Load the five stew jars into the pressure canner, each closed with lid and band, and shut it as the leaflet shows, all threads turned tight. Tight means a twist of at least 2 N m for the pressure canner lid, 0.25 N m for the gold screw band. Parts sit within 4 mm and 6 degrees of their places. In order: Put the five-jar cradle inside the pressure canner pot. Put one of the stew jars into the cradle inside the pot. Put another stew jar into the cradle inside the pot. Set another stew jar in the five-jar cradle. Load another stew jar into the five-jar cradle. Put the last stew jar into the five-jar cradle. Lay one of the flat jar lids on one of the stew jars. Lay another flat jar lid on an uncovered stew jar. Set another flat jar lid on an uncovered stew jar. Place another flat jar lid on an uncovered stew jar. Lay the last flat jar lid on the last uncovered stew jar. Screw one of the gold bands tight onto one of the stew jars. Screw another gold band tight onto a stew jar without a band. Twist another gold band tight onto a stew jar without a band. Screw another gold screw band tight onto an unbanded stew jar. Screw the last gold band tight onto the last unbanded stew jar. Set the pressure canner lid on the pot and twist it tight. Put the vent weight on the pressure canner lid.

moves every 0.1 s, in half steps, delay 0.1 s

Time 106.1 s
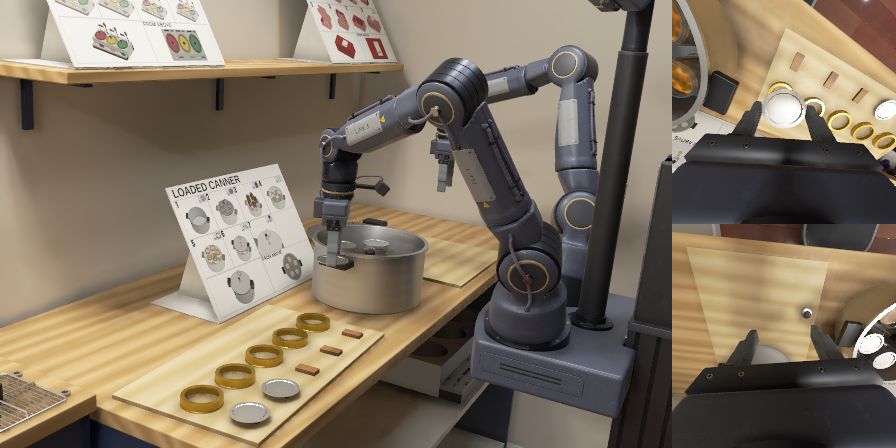C515 R578599735500600500467500406076e637515689 L508614621500600499491499400063e546525562

L521496610
L522504608e461528574
L521508604
L518508594
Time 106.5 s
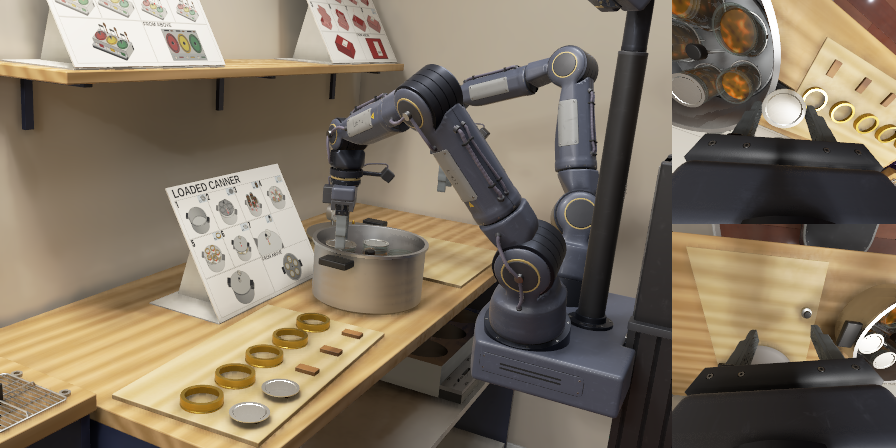C515 R578599735500600500467500406076e637515689 L512613644500600499491499400063e539530578

L516506575
L512504554
L506502533
L504502520
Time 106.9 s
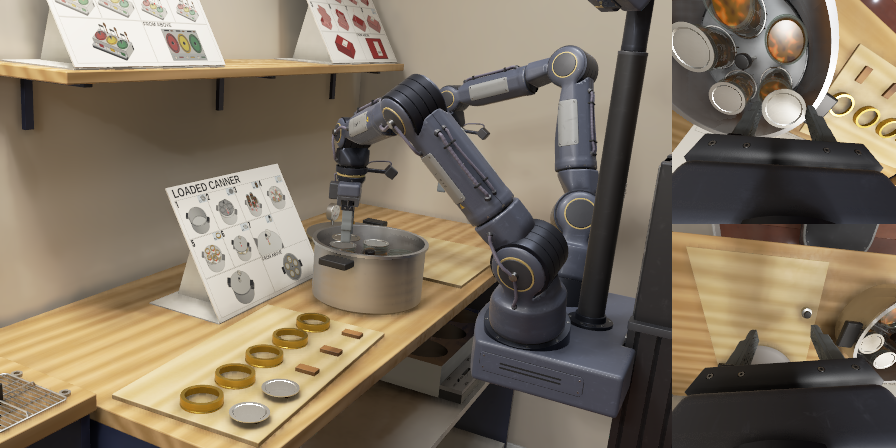C515 R578599735500600500467500406076e637515689 L515615659500600499491499400063e537534588

L503500509
hold
hold
hold
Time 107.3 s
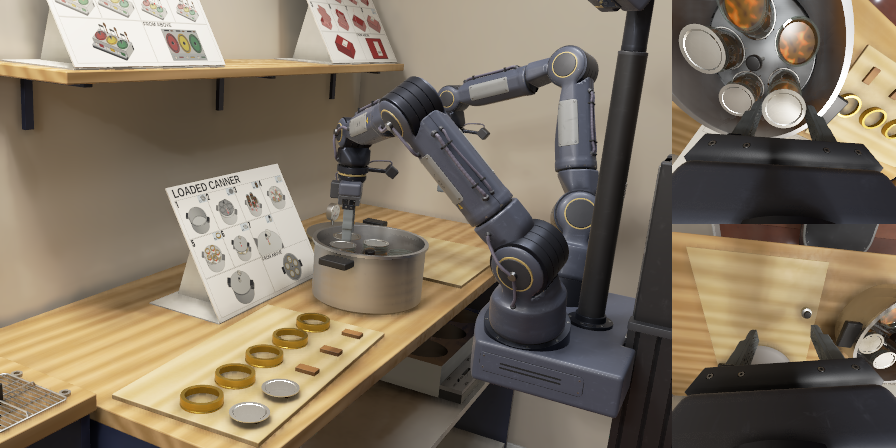C515 R578599735500600500467500406076e637515689 L515615661500600500491500400063e536534589

L501500498
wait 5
L501498496
hold
hold
hold
L501510496
L501524496
L501536498
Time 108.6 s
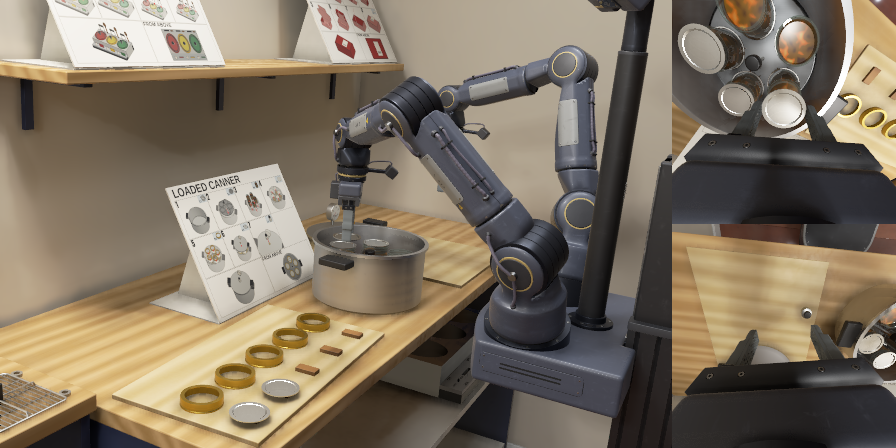C515 R578599735500600500467500406076e637515689 L515617661500600499491499400063e536535589

L503538499
L503534499
L501524498
L501516498
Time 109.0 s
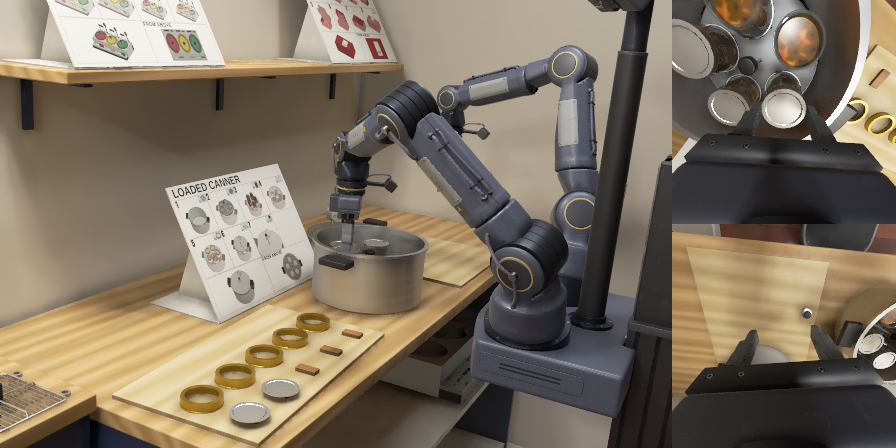C515 R578599735500600500467500406076e637515689 L515624661500600500491500400063e534537591

L501510496
L501506496
L501502498
hold
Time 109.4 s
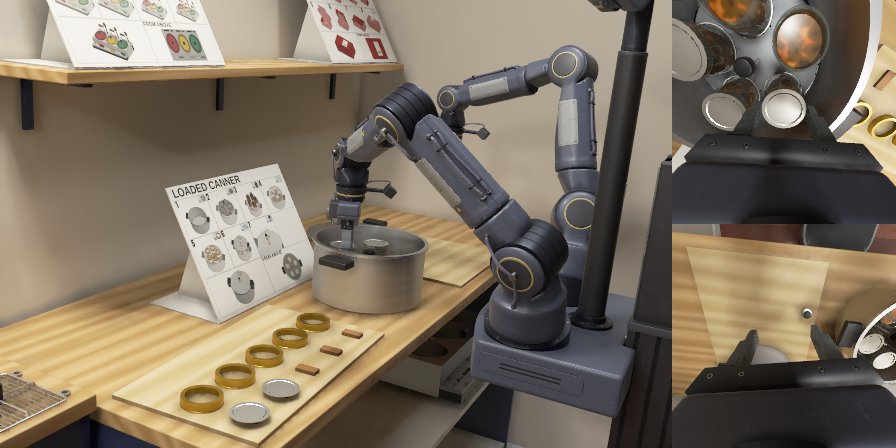C515 R578599735500600500467500406076e637515689 L515626661500600500491500400063e534537591

hold
hold
L501500498500500500513
hold
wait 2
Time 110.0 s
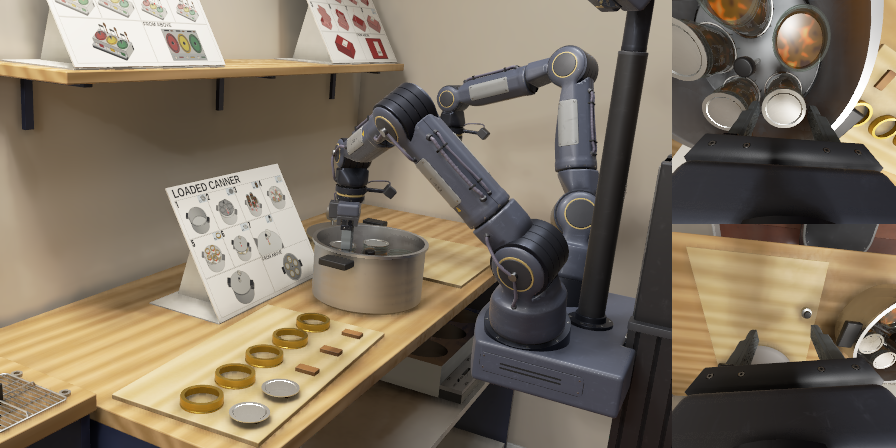C515 R578599735500600500467500406076e637515689 L515627661500600500491500400076e534537591

L503494499
L503480499e498500493
L502460494
L497436478500502500500
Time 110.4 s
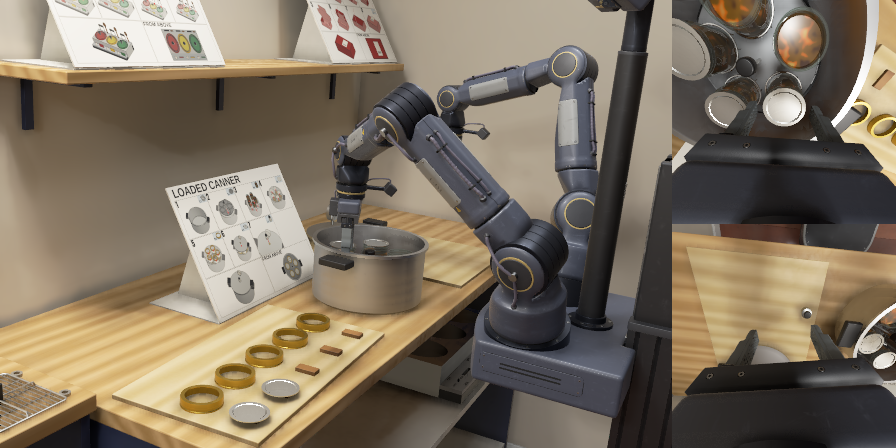C515 R578599735500600500467500406076e637516689 L515623661500600500491500400076e534537590

L492422460500506500500
L484442427500510500500
L478474400500514500500
L476498387500514500500
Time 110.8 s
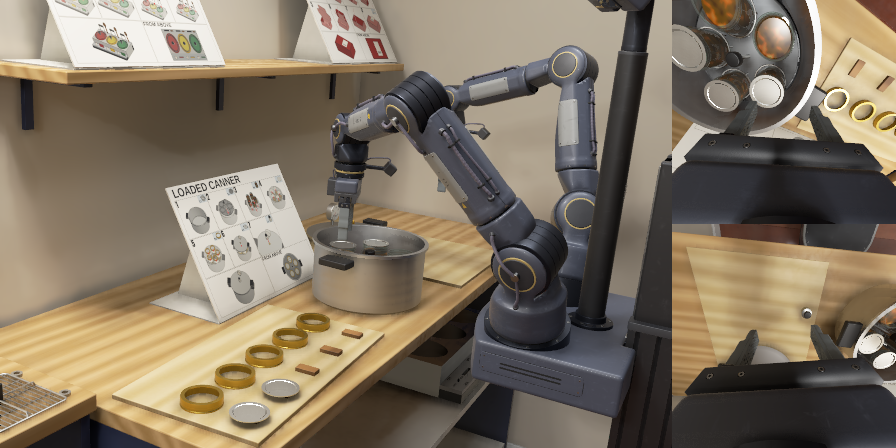C515 R578599735500600500467500406076e637516689 L511611644499600500483500402076e539530577

L476506387501514498500
L476514387500514500500
L474518386500514500500e520492431
L476524387498512499500
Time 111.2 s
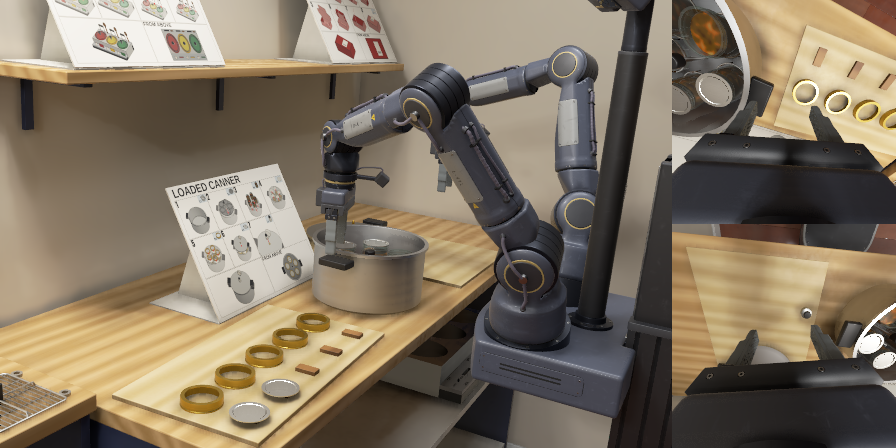C515 R578599735500600500467500406076e637515690 L506614624500600501474500403076e544526561

L476528391498510499500
L476532391500508500500
L477534396500508500500
L476538391500508500500
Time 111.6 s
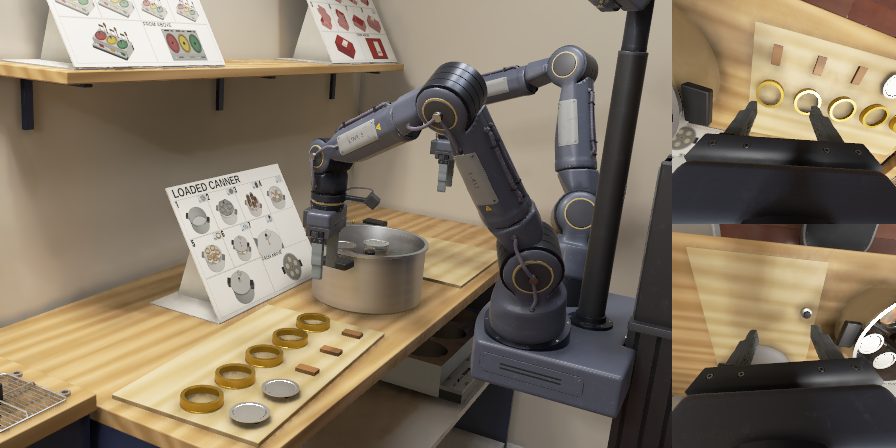C515 R578599735500600500467500406076e637515690 L501621601500600500467501405076e549525551

L476538391499508502500
L476538391499508502500
L478536394498508499500
L476536393498508499500
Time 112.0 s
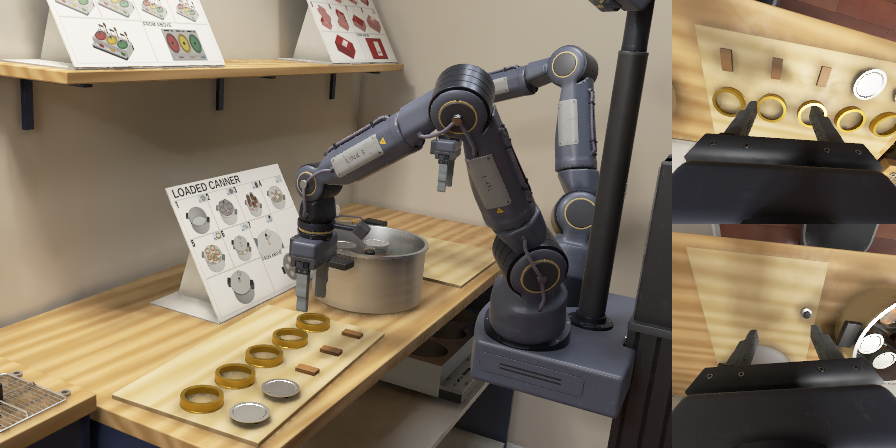C515 R578599735500600500467500406076e637515690 L496629579500600500462500408076e551526545

L476538393500508500500e494518467
L478538394499506502500e493522464
L480536395499506502500
L478532405499508502500
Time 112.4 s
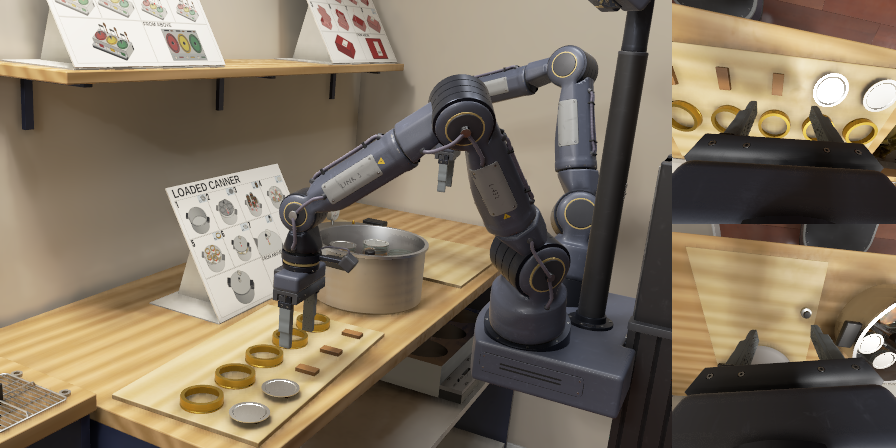C515 R578599735500600500467500406076e637516690 L491637557500600500457500410076e550530538

L482530414498506499500
L487522435498504499500
L491514455
L496508473499502502500
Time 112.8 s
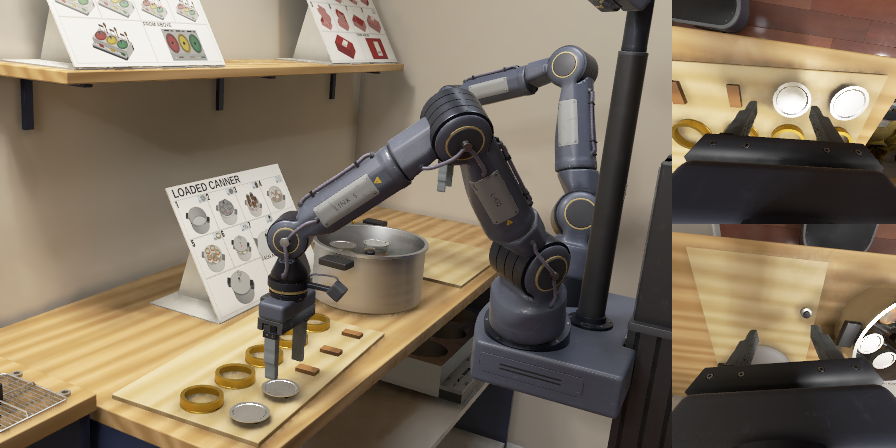C515 R578599735500600500467500406076e637516690 L488643542501600500454500411076e548535533

L497506482
hold
hold
hold
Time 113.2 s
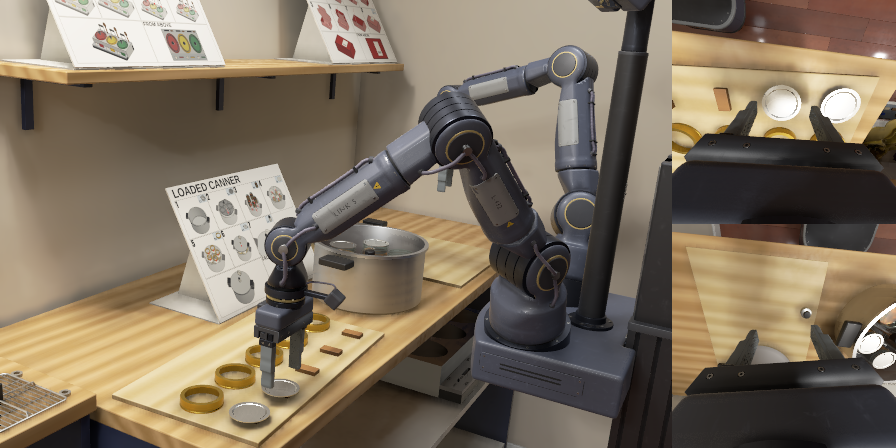C515 R578599735500600500467500406076e637516690 L487644540500600500453500412076e547535533

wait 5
L504498501
hold
L502498501
hold
hold
L501508504
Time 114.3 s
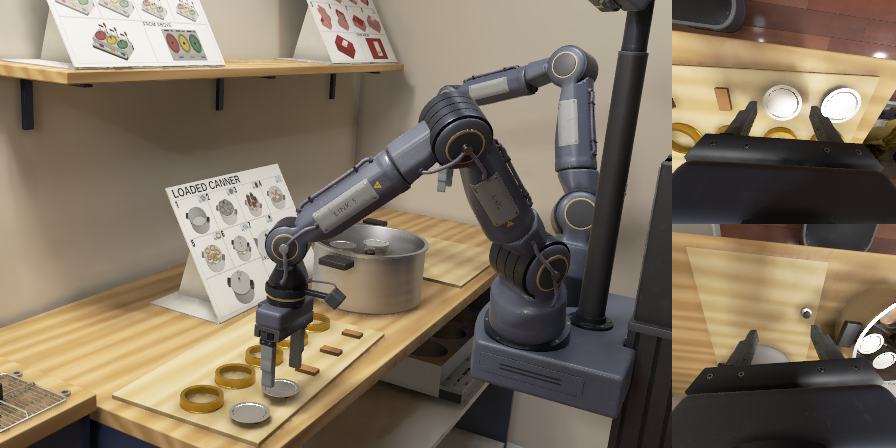C515 R578599735500600500467500406076e637516690 L487643540500600500453500412076e547535533

L502516507
L502522507
L502522501
L503518499
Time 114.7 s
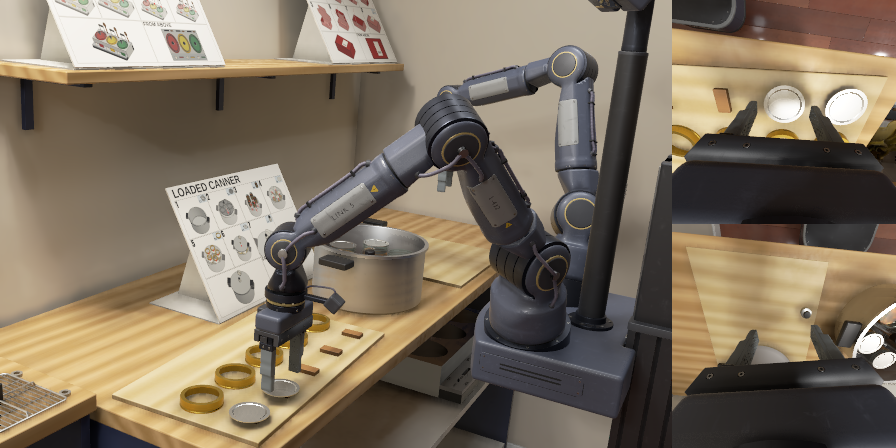C515 R578599735500600500467500406076e637516690 L487647541500600500453500412076e545537533

L503512499
hold
hold
hold
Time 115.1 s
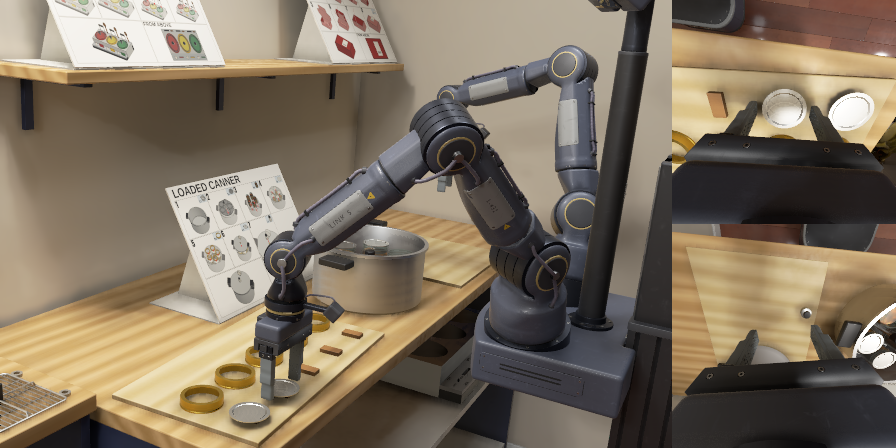C515 R578599735500600500467500406076e637516689 L487650541500600500453500412076e544538532

hold
L502498501
hold
hold
L502498501500500500476
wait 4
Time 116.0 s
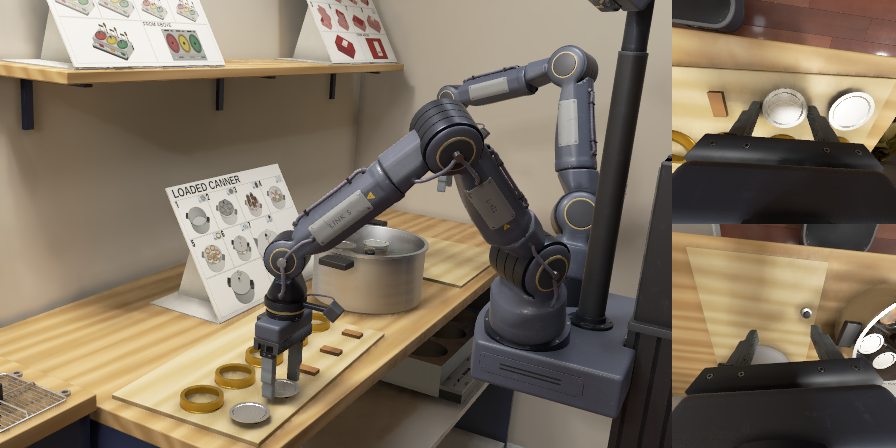C515 R578599735500600500467500406076e637516690 L487649541500600500453500412063e544538532

hold
L502490501
L502474501
L507450511500502500500
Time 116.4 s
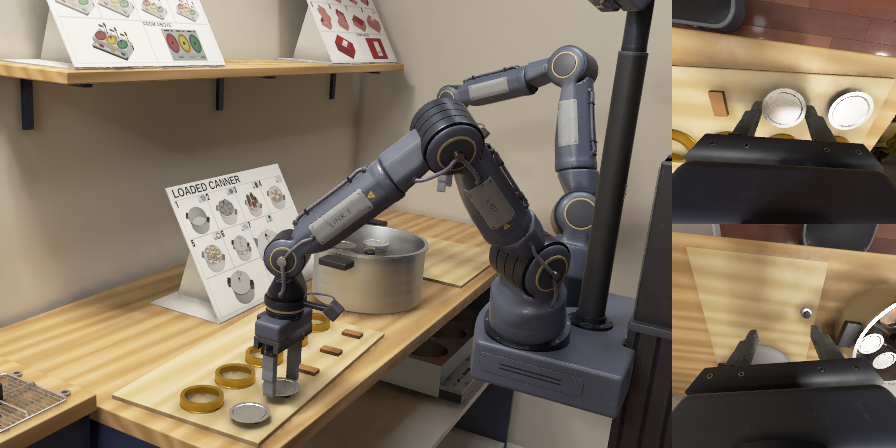C515 R578599735500600500467500406076e637516690 L487647541500600500453500412063e545537533

L517430531
L528430557500502500500
L539446580500502500500
L546458593500504500500
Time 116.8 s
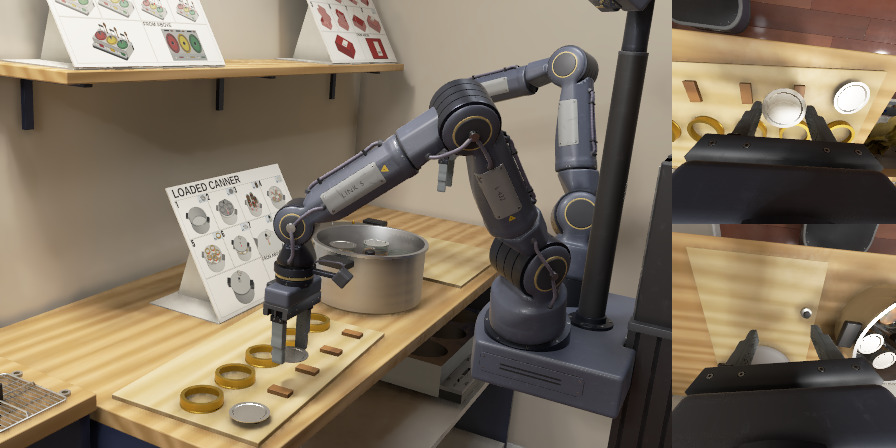C515 R578599735500600500467500406076e637516690 L493634555500600499452499412063e553529538

L546462597
L545464595503504499500e522480518
L546464599503504499500e518484514
L547466595501504498500
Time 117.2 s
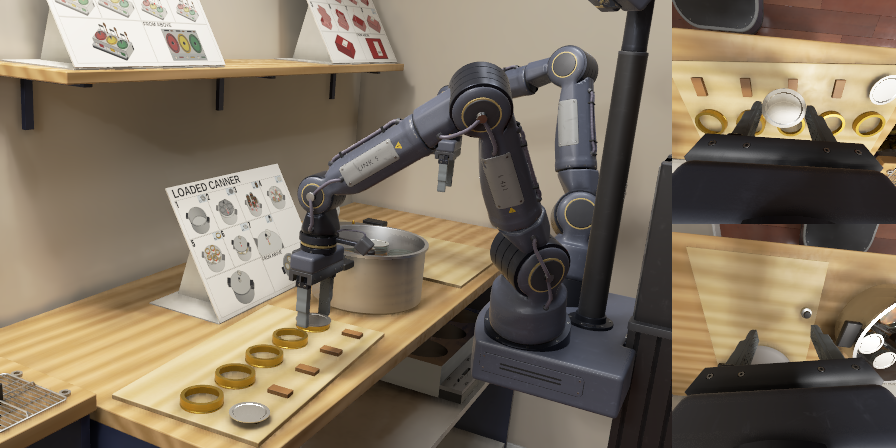C515 R578599735500600500467500406076e637516690 L501627572500600500450500414063e558523543

L548464600500504500500
L546464597500504500500
L546464597
L545466595503504499500
